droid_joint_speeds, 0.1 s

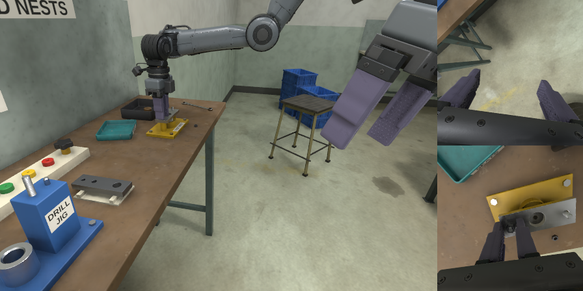R joints 19 18 34 63 -71 -86 -99, 452 -502 72, 0 0 -100, -74 -67 0, 22. L joints 3 4 -22 123 35 -111 80, 426 129 250, 21 -22 -95, -98 -2 -22, 94. Torso joints 623. Camera 703 264 364, -47 -76 -46, -86 52 2

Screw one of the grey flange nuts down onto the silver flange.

[0.01, 0.03, -0.03, -0.02, -0.07, 0.01, -0.36, 1.00, 0.01, 0.00, 0.00, 0.00, 0.00, -0.01, 0.01, 0.00, -0.003]
